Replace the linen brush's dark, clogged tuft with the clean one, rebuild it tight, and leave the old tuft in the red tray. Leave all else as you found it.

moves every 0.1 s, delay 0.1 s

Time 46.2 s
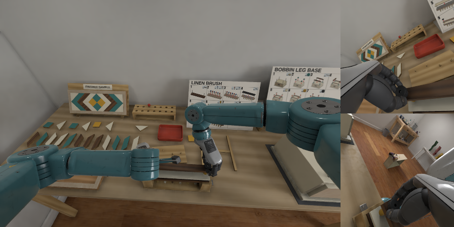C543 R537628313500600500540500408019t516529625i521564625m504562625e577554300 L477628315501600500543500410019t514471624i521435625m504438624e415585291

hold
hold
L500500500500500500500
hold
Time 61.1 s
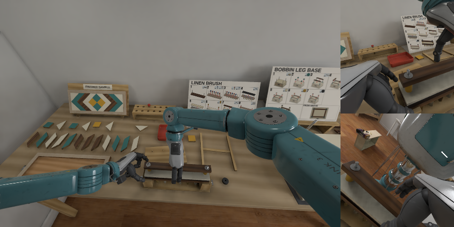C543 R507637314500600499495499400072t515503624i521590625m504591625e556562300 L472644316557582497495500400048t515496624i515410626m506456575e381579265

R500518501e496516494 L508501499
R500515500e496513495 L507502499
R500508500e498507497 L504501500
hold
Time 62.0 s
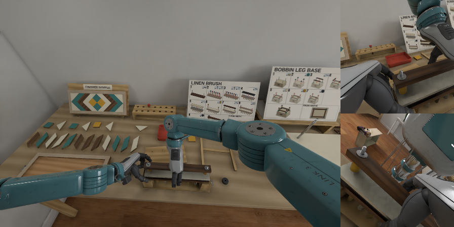C543 R507645314500600500495500400072t515503624i521590625m504591625e553570298 L475644316557582497495500400048t515496624i515410626m506456575e384581267

R499499501t500514500i500488500m500488500 Lt500489500i500510500
Rt500511500i500488500m500488500 Lt500489500i500510500
Rt500502500i500501500m500502500 Lt500502500i500510500
Rt500509500i500499500m500503500 Lt500498500i500501500m500500499
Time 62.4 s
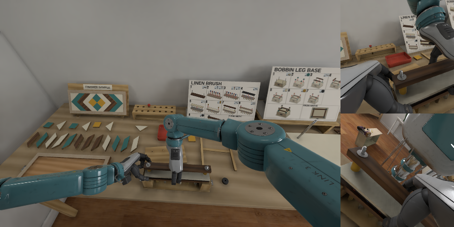C543 R507645314500600500495500400052t515512624i521579625m504579625e552570298 L476644316557582497495500400035t515488625i515419626m506456575e384581267

Rt501518498i500493499m500500499 Lt501488499i501508499m500500497
Rt501522497i500489499m500495499 Lt501477497i501514497
Lt501477496i501516497m500500497
Rt501524496i499485498m500492499 Lt502473495i502521496m500500497
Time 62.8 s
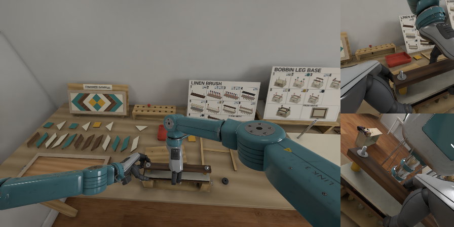C543 R507645315500600500495500400051t515514624i521580625m504581625e552570298 L476644316557582497495500400034t515488624i516422625m506456572e384581267

Lt501474495m500500497
Rt503524496 Lm500500497
Ri500486498m501494499 Lm500500497
hold
Rt502525495 Lm500500497
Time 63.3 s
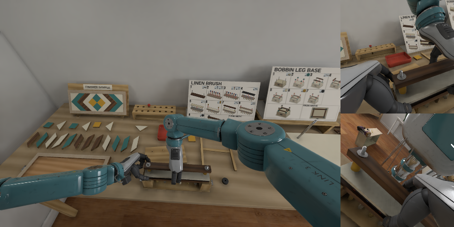C543 R507645315500600500495500400050t516513625i521579625m504579625e552570298 L475644316557582497495500400032t515487624i516422625m506456567e384581267

hold
Lm500500497
hold
hold
Lm500499499
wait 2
R500498499e503504499 L500499500
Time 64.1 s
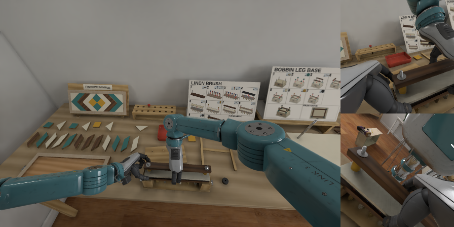C543 R507645315500600500495500400050t516513624i521579625m504579625e552570298 L476644316557582497495500400033t515487624i516422625m506455563e384581267

Re503505499 L500498500
R501497500 L500497501
R501497500500499500500
R500498500e500504498 L499499500
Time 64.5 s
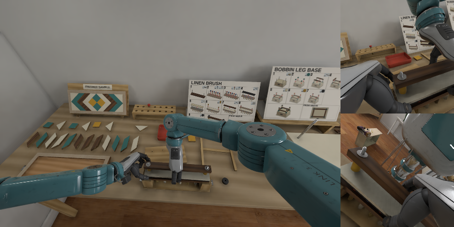C543 R507644315500600500495500400050t516514624i521579625m505579625e553571297 L476643316557582497495500400033t515486624i516422626m506455563e383580267

R499498499e500506497
R499499498e502505498 L499500499
R500499497e503504499
R501499497 L500500499
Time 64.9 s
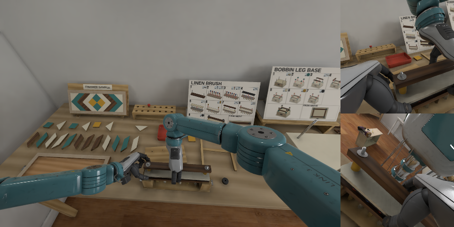C543 R506644314500600500495500400050t516514624i521579626m505579625e553572296 L475643316557582497495500400033t515486624i516422626m506455563e383580266

R502499498 L501500499
R502499499 L502500500
R501499500 L501500502
R500499501
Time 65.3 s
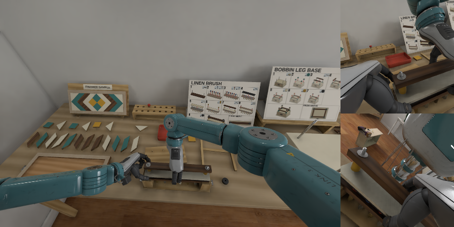C543 R507644314500600500495500400050t516514624i521579626m505579625e554573296 L476644316557582497495500400033t515486624i516422626m506455563e383581266

hold
R500498499 L499499500
R500497499 L499498500
R500497499 L499498500
